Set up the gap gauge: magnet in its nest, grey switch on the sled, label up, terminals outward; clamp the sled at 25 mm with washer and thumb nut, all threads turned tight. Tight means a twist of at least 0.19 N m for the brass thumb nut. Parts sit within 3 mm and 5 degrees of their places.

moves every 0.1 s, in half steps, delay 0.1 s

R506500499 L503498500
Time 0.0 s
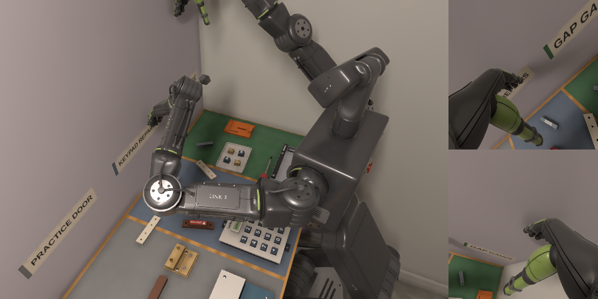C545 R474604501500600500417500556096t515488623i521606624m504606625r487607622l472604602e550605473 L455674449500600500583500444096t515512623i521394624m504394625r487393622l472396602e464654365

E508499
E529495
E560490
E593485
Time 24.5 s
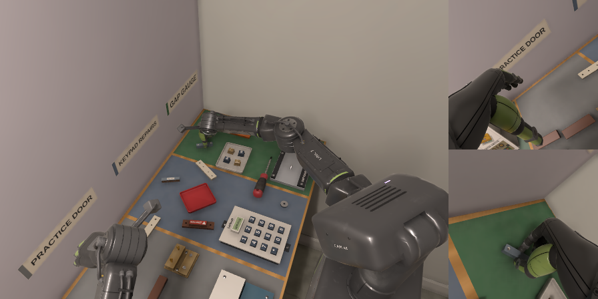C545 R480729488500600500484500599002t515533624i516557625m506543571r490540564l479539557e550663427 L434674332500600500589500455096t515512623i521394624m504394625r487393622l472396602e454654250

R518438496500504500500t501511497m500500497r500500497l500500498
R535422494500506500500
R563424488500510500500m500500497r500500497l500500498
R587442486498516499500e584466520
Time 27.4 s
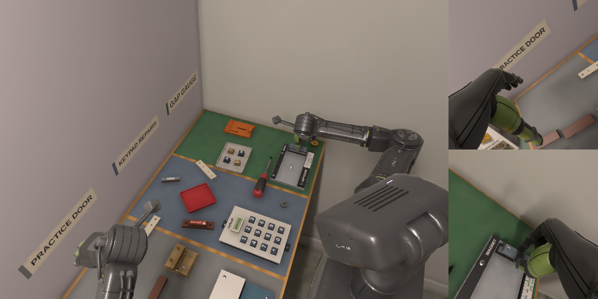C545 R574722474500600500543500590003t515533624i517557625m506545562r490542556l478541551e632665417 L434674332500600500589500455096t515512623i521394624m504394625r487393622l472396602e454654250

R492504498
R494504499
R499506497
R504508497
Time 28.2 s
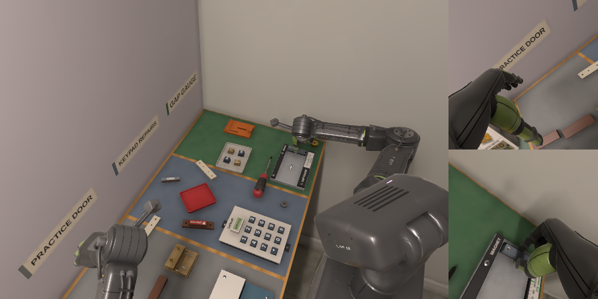C545 R574725475500600499544501590003t515533624i517557625m506545562r490542556l478541551e630665418 L435674332500600500589500455096t515512623i521394624m504394625r487393622l472396602e454654250

R505508498
R499496497
hold
R501498498
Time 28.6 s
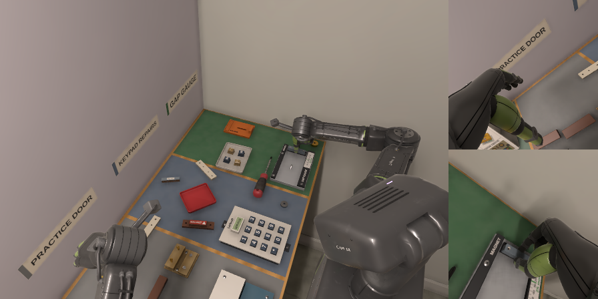C545 R574725475500600499544501590003t515533624i516557626m506545562r490543556l478541551e630665418 L434674332500600500589500455096t515512623i521394624m504394625r487393622l472396602e454654250

hold
hold
hold
R503498499493498505500
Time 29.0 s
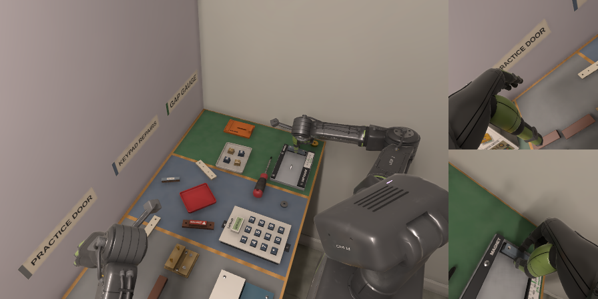C545 R574726475500600499544501590003t516533624i516557626m506545562r490543556l478541551e630665418 L434674332500600500589500455096t515512623i521394624m504394625r487393622l472396602e454654250

R505498503484496512500
R506498506482496517500
R506496506483498516500
R506498506489498508500
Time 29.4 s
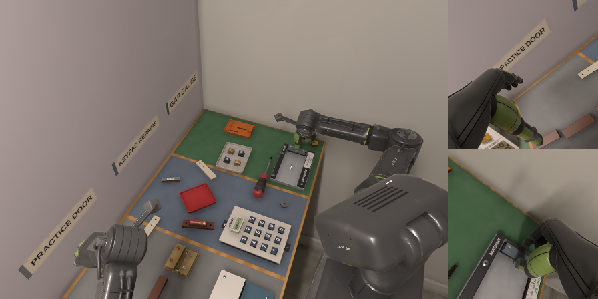C545 R574726476492599488541515590003t516533624i516557626m506545562r490543556l478541551e632665417 L434674332500600500589500455096t515512623i521394624m504394625r487393622l472396602e454654250

R504498505499498502500
R502498496512500495500
R501498489522502489500
R502498488523500487500
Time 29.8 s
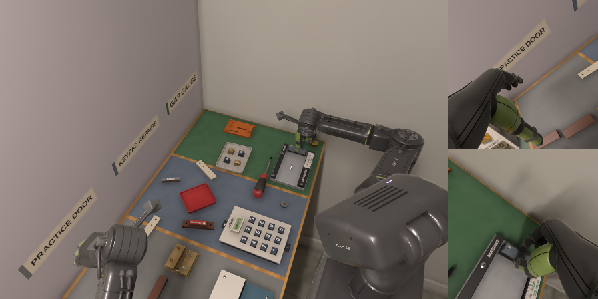C545 R575726476492599490540512591003t516533624i516557626m506545562r490543556l478541551e633665416 L434674332500600500589500455096t515512623i521394624m504394625r487393622l472396602e454654250

R501500489519500490500
R499502493509500491500
R498504495500500491500
hold
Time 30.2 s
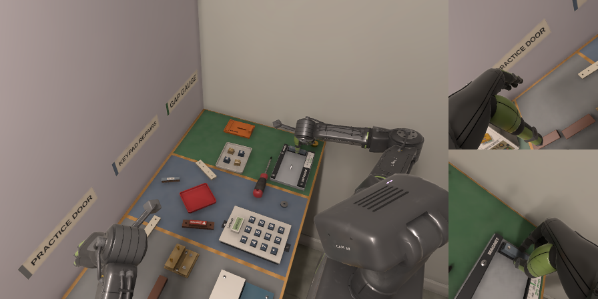C545 R575726475500600501541499591003t516533624i516557626m506545562r490543556l478541551e632665416 L434674332500600500589500455096t515512623i521394624m504394625r487393622l472396602e454654250

R502500496
hold
hold
R501498498t500506498i501494498
Rt499500500i500499500
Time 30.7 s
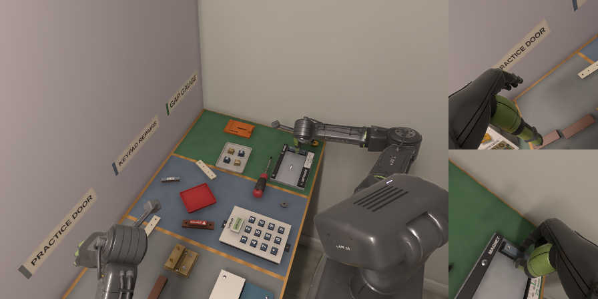C545 R575727475501600500541499591003t516533624i516557626m506545562r490543556l478541551e631664417 L434674332500600500589500455096t515512623i521394624m504394625r487393622l472396602e454654250

Rt500498500i500502500
R501494498t500496500i499504500
R501480498t500492500i499511500m500500502r500499502l500499501
R501466498502500501500i499510500m500499507r500499504l501497503
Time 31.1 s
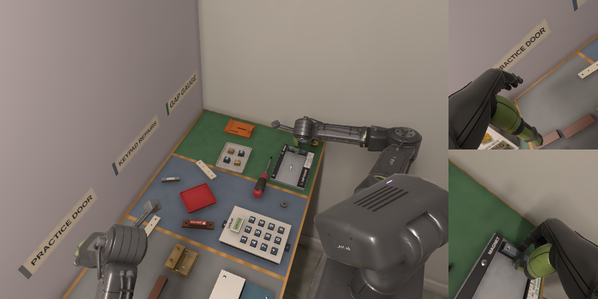C545 R575726475502600500541500591008t516530624i516560626m506545562r490543556l478541551e631664417 L434674332500600500589500455096t515512623i521394624m504394625r487393622l472396602e454654250

R500458496t500498500i500506500m500499505r500499503l501498505
R500460496501500503500t499501500i500501500m500499507r500499506l500499503
R501472498m500500505l500500502e505508496
Rm500500505r500499505l500501503
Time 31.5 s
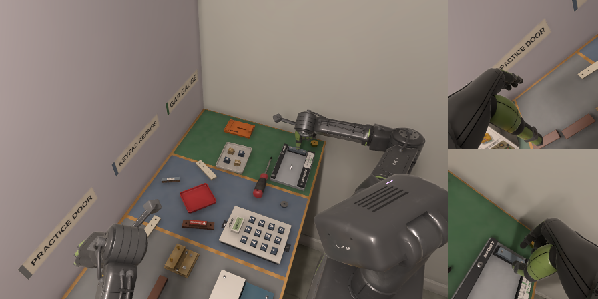C545 R575719475500600500541500591015t515526624i515568626m507543570r490541562l478539555e632664416 L434674332500600500589500455096t515512623i521394624m504394625r487393622l472396602e454654250

Rr500500502
Rm500500502r500500502l500500503
hold
Rl501500501
Rt500499500i500501500m500500501
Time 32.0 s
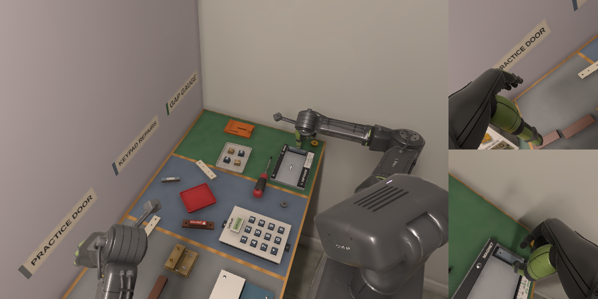C545 R575718475500600500541500591014t515526624i515568626m507543574r490540566l478539559e633665416 L434674332500600500589500455096t515512623i521394624m504394625r487393622l472396602e454654250

Rt500491502i501511502m499501512
Rt500477502i501523502m498512533
Rt500468500i504531499m497537547
Rt500471497i507525496m500554537
Ri507515496m502544518l500499501
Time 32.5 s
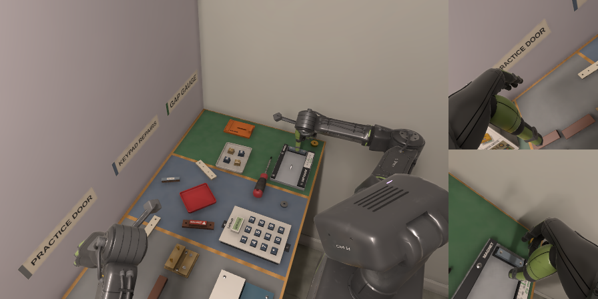C545 R575718475500600500541500591052t515506627i517591628m505555608r490541566l479540559e633665416 L434674332500600500589500455096t515512623i521394624m504394625r487393622l472396602e454654250

Rm502528502
Rm501514499
hold
Rm500504500
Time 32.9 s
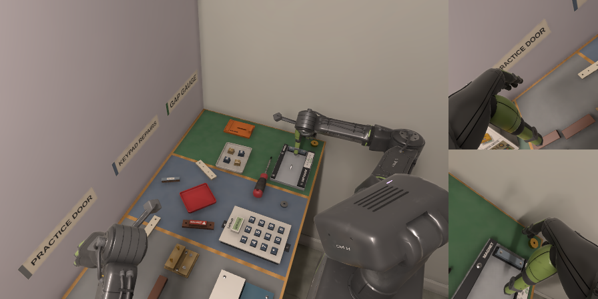C545 R575718475500600500541500591096t515488623i523601626m506603625r490540566l479539560e633665416 L434674332500600500589500455096t515512623i521394624m504394625r487393622l472396602e454654250

hold
hold
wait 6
R495482502500494500500t500510501i501497500m500494500
R487468507501486498500t500516501i501491500m500488500
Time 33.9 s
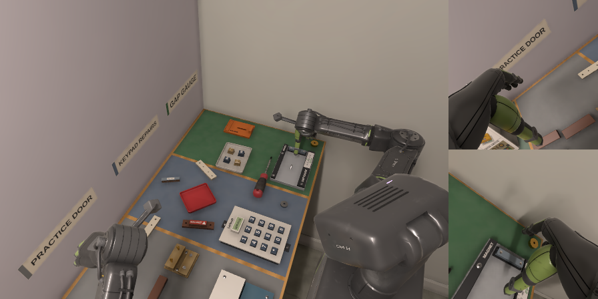C545 R575718475500600500540500591096t515488623i523601626m506607625r490540566l479539560e633665416 L434674332500600500589500455096t515512623i521394624m504394625r487393622l472396602e454654250

R470464518499470497500t500515501m500488500
R454468530497456496500t500512500m500488500
R444476536498446495500t500513500i500494499m500488500
R441484539500442496500t500513500i500490499m500488500
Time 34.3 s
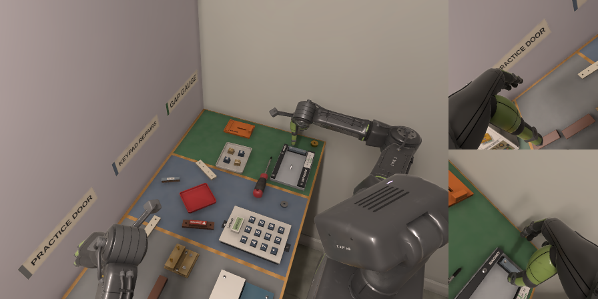C545 R567711481502600499516500599070t515507624i524592626m506591625r490540566l479539560e630664418 L434674332500600500589500455096t515512623i521394624m504394625r487393622l472396602e454654250

R442492537502440496500t500512500i500490500m500488500
R442494537502440496500t500510500i500488500m500488500
R442496537503442495500t500503500i500488500m500489500
R441498539503442495500t500502500i500493500m500495500
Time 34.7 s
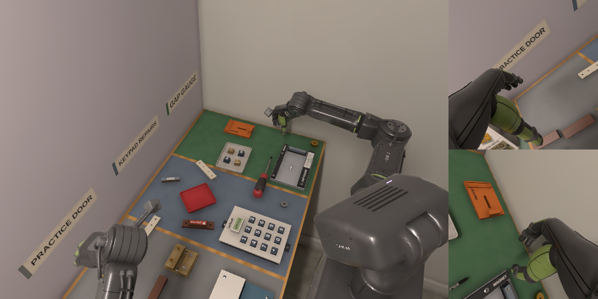C545 R555710490506600501472500596041t515521625i524578626m506576625r490540566l479539560e624662423 L435674332500600500589500455096t515512623i521394624m504394625r487393622l472396602e454654250

R441500539504440497500t500502500i500495500m500496500
R442502537504440497500i500499500m500499500l500500499
R442508537505440496500i500498500m500499500
R442514537505442496500t500504499i499497499m500498499
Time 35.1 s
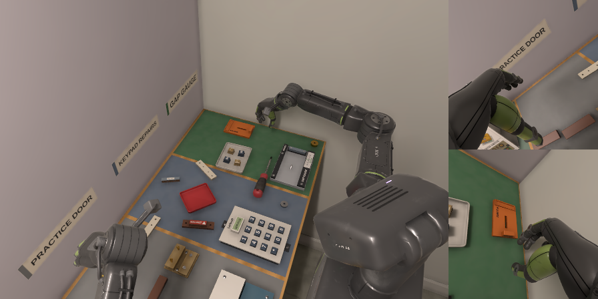C545 R542711499508600506434500575033t515523625i524572626m506571625r490540566l478539560e614659428 L434674332500600500589500455096t515512623i521394624m504394625r487393622l472396602e454654249

R447526535504444497500t500501500i500499500m500499500e418490522
R452534531505448498500l501500500e415500518
R466538520504464500500t500498500e433510511
R485536508504482500500e462514507
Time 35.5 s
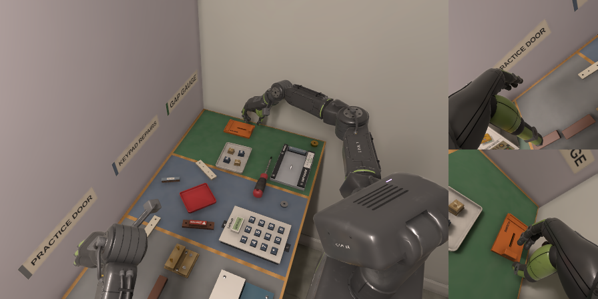C545 R530717507506599512410500544031t515524624i524571625m506570625r490540566l479539559e597657433 L434675332500600500589500455096t515512623i521394624m504394625r487393622l472396602e454654249

R497518501502494501500
hold
hold
hold
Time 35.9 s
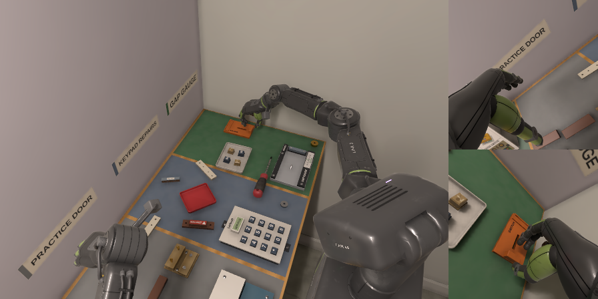C545 R529721508505599512408500540032t515523624i524571626m506570625r490540566l479539559e592659434 L435674332500600500589500455096t515512623i521394624m504394625r487393622l472396602e454654249

R503512495500498500500
R504530493500496500500
R506536494
R503528495
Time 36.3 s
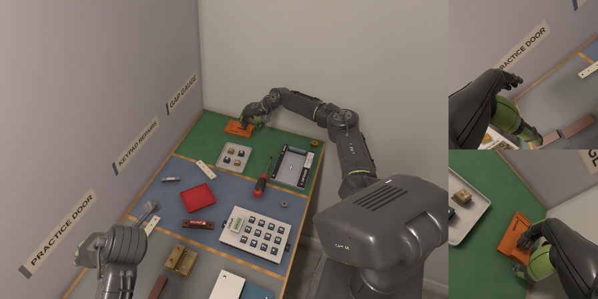C545 R529726507505599512408500538032t515523624i524571626m506570625r490540566l479539559e591661434 L434674332500600500589500455096t515512623i521394624m504394625r487393622l472396602e454654249

R502514496
R502506496501498498500
R502506496501498498500
hold
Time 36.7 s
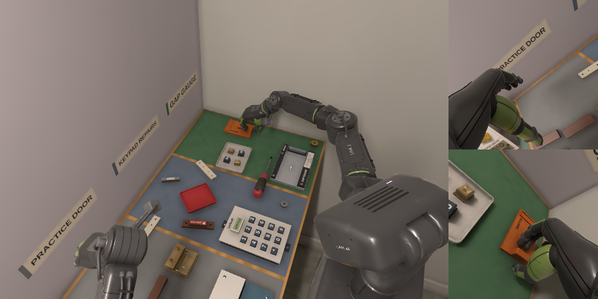C545 R529728507504599513407499538032t515523624i524569625m506570625r490540566l479539559e591662434 L434674332500600500589500455096t515512623i521394624m504394625r487393622l472396602e454654249

hold
R504498493t500505500i500497500m500495500
R505492491
R504490493i500496500m500495500
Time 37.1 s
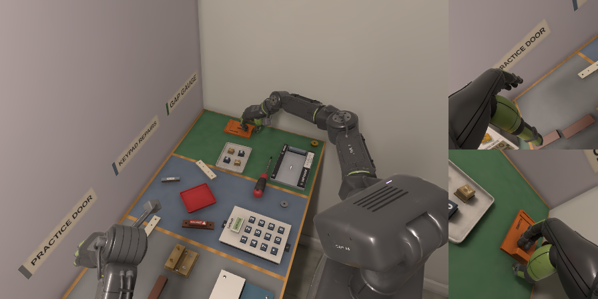C545 R529728507504599513407499538028t515525624i524568625m506568625r490540566l479539559e591662434 L434674332500600500589500455096t515512623i521394624m504394625r487393622l472396602e454654250

R502492496t500504500i500502500m500495500
Rm500495500
Rt500503500m500495500
Rt500503500m500495500
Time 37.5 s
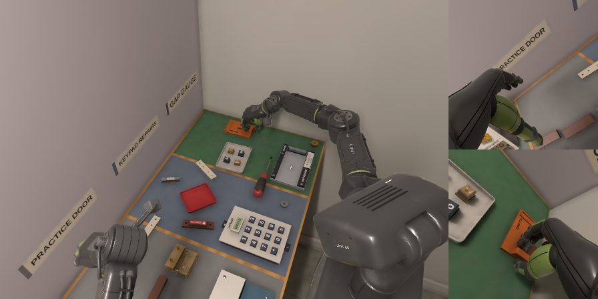C545 R530727507505599513407500538020t515530624i524569625m506562625r490540566l479539559e592662434 L434674332500600500589500455096t515512623i521394624m504394625r487393622l472396602e454654249

Rt500504500m500495500
Ri500501500m500495500
Rt500499500m500499499
Rt501505499i500498500m500497498r500500499
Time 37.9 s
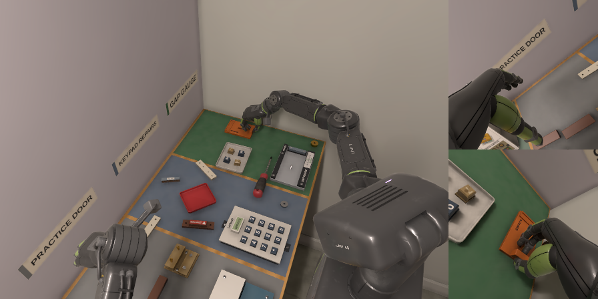C545 R530727507505599513407500538016t515532624i524570625m506557626r490540566l479539559e592662434 L434674332500600500589500455096t515512623i521394624m504394625r487393622l472396602e454654249

Rt501511496i499494499m500495497r500500497l500500498
Rt501516495i499492499m500493497l501500497
Rt501513496r500500497
Ri500497499m499491496r500500497l501501497
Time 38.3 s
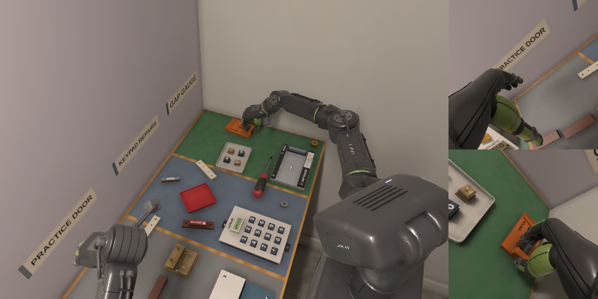C545 R530727507505599513407500537009t517536623i523563624m506558625r490540564l479539557e592662434 L434674332500600500589500455096t515512623i521394624m504394625r487393622l472396602e454654249

Rt499511496i500497499m499490495r500500497
Rr500500497l500500498
Rt498511496m500490496r500500497l500500498
hold
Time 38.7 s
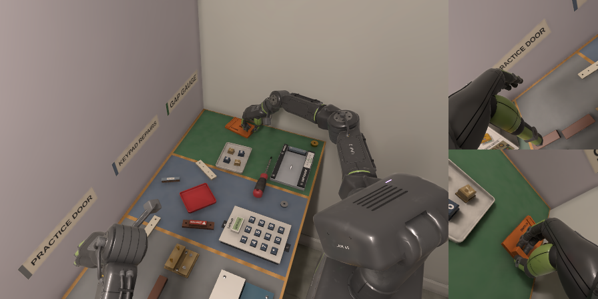C545 R530727507505599513407500538008t517536623i523562624m506557625r490540560l479539554e592662434 L434674332500600500589500455096t515512623i521394624m504394625r487393622l472396602e454654249

Rr500501497l500501498
hold
hold
R500484496
R501468494500502500500t497511497i500498500r500501499l500501499
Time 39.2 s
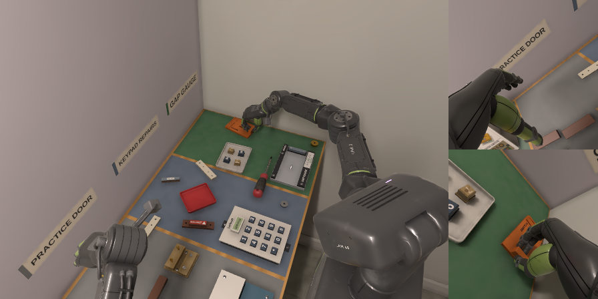C545 R530727507505599513407500538008t517536623i523562624m507557625r490541557l479540552e592662434 L434674332500600500589500455096t515512623i521394624m504394625r487393622l472396602e454654249

R506444485500508500500
R513430471500516500500
R522432455500524500500m499489494r499501499l500501500
R527448442502532501500
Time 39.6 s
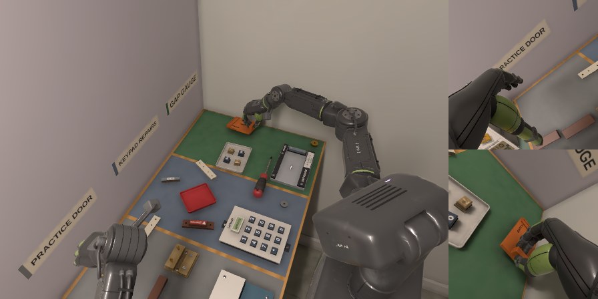C545 R531718504506599512410500543009t516537624i523563625m507558626r490542556l478541551e599658432 L434674333500600500589500455096t515512623i521394624m504394625r487393622l472396602e454654249

R529464438502538501500
R529478438502538501500
R527488437500538500500
R527494437500538500500
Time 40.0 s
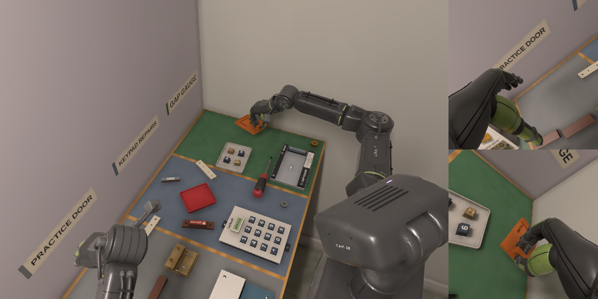C545 R537710491509599512424499565009t516537624i523563625m507558626r490543556l478542551e614659428 L435674332500600500589500455096t515512623i521394624m504394625r487393622l472396602e454654249

R527494437502538501500
R530496436502536501500
R530496436499536502500
R529496438499538502500e517514486
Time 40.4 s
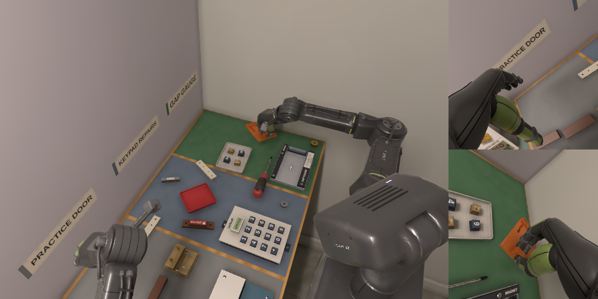C545 R543710478511599510444498583009t516537624i523563625m507558626r490543556l478542551e622661424 L434674332500600500589500455096t515512623i521394624m504394625r487393622l472396602e454654249

R529496438500538500500
R529498438501538498500t497510496i500498499m499488494r500501500
R530500436501538498500
R529500438500536500500
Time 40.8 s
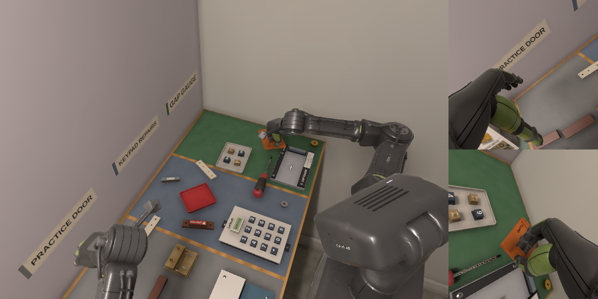C545 R549710465513599507469497595009t516537624i523563625m507558626r490543556l478542551e626663421 L434674332500600500589500455096t515512623i521394624m504394625r487393622l472396602e454654250

R529502438498536499500
R529506438498538499500
R526510439498536499500
R525514445499532497500
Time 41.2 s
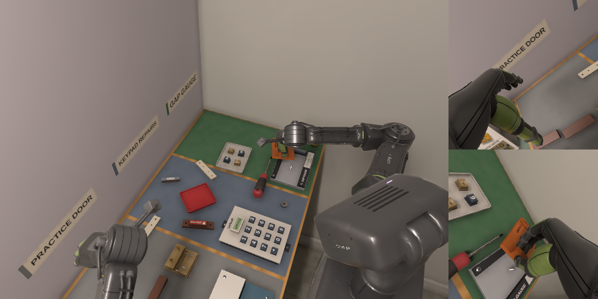C545 R555711452514599504497497600009t516536623i523562624m507558626r490543556l478542551e626663421 L434674332500600500589500455096t515512623i521394624m504394625r487393622l472396602e454654250

R518518458499522497500
R511520474500514500500
R505512487
R503502495498502499500
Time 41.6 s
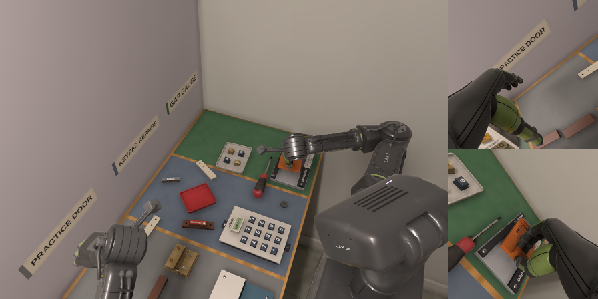C545 R559715444515599501514497599009t516536623i524562624m507558626r490543556l478542551e625662422 L434674332500600500589500455096t515512623i521394624m504394625r487393622l472396602e454654250

hold
hold
R500508496513506498500
R502520496522510496500t497509497
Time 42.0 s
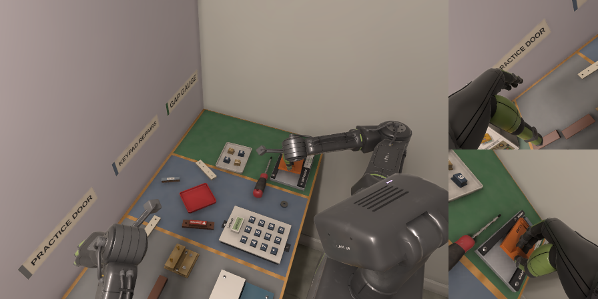C545 R560715443515599500515498599009t516536623i524562624m507558626r490543556l478542551e625662422 L434674332500600500589500455096t515512623i521394624m504394625r487393622l472396602e454654250

R502518496517506498500
R502510496
R503504495504500502500
R505502496
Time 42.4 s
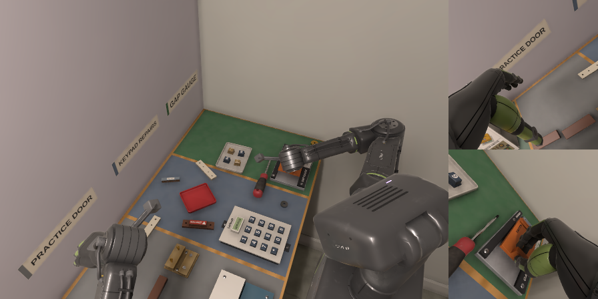C545 R560719443517598510520487597009t516536623i523562624m507558626r490543556l478542551e621661424 L434674332500600500589500455096t515512623i521394624m504394625r487393622l472396602e454654250

R502500496m498487493
R498500499499498502500
R498504499501496503500
R502506496
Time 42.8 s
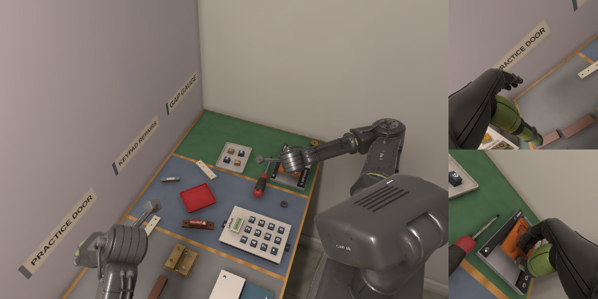C545 R560720443516598511519487597009t516536623i523562624m506558626r490543556l478542551e622662424 L434674332500600500589500455096t515512623i521394624m504394625r487393622l472396602e454654250

R502504496502504501500
R501502498500510500500
R498506499501508498500
R498510495504502497500
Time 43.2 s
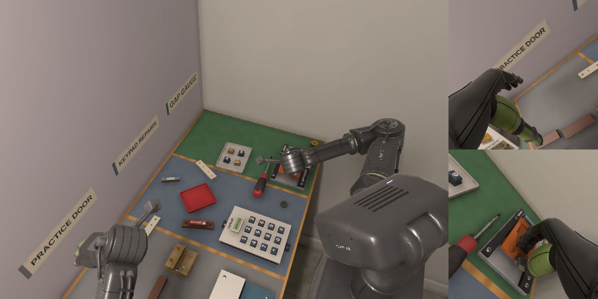C545 R560722443515598511521486597009t515536623i523562624m506558626r490543556l478542551e621661424 L435674332500600500589500455096t515512623i521394624m504394625r487393622l472396602e454654250

R504508493505496498500
R506504492505492496500
R506504494503494495500
R503506495503496495500
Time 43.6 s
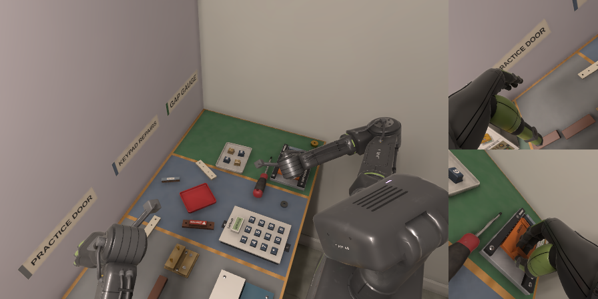C545 R560724443517598514519483597009t516536623i523562624m506558626r490543556l478542551e620661425 L434674332500600500589500455096t515512623i521394624m504394625r487393622l472396602e454654250

R502506496501500494500
R501502498499504493500
R502502496
R502502496
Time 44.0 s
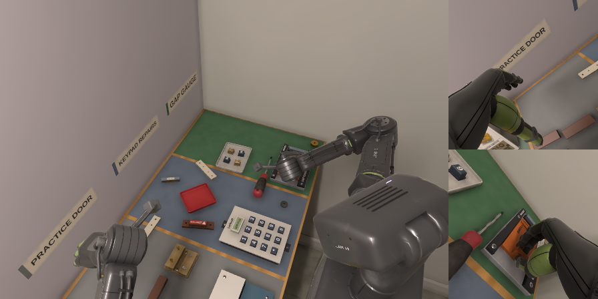C545 R560725443520597515518481597009t516536623i524563624m506558626r490543556l478542551e617661426 L434674332500600500589500455096t515512623i521394624m504394625r487393622l472396602e454654250

hold
hold
R503500495
R501498494
hold
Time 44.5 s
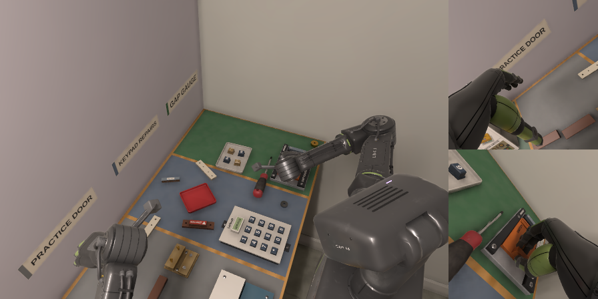C545 R559725443521597515519481596009t516536623i524563624m506558626r490543556l478542551e616661427 L434674332500600500589500455096t515512623i521394624m504394625r487393622l472396602e454654250

hold
hold
Rt498504499i500499500m500493497
R499498497t499500500i500499500m500499500
Rt500498500i500502500m500502500
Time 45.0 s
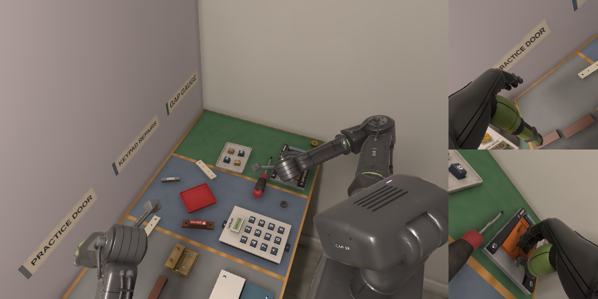C545 R559725443521597514519482596009t516536623i524563624m506558626r490543556l478542551e616661427 L434674332500600500589500455096t515512623i521394624m504394625r487393622l472396602e454654250

R501496498t500496500i500504500m500504499
R501486498t500493500i500507500m500510499r500499502l500499501
R501474498498500504500t499492501m500509499r500500504l501498505
R503470499493498512500t500495501i500501501m500505500r500499504l500499503
